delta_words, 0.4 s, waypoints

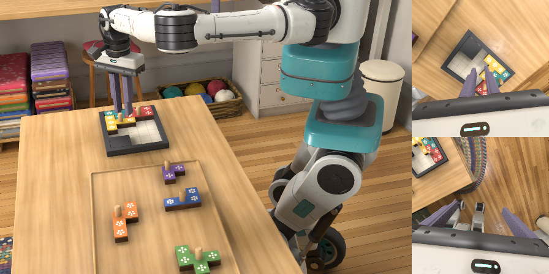R 50 477 1538, 0 100 0, 32 0 95, 128. L -228 684 1250, 0 100 0, -91 0 42, 23. Base. Camera 767, 0 53 85, 100 0 0

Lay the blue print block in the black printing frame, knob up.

R right 0 L right 74 up 2 near 139 cw 9 open 17 B500500500
